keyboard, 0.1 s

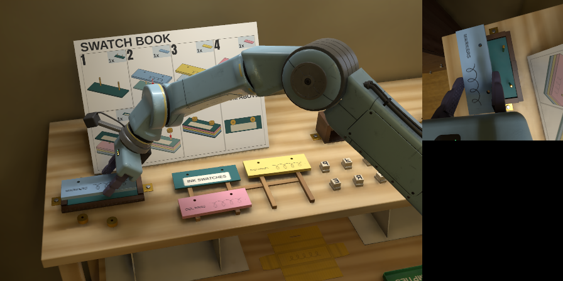R -212 687 774, -62 77 -12, -20 -1 98, 51. Base. Camera 763, 0 62 79, 100 0 0

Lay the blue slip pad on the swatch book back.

> a2 f1 w12 x11
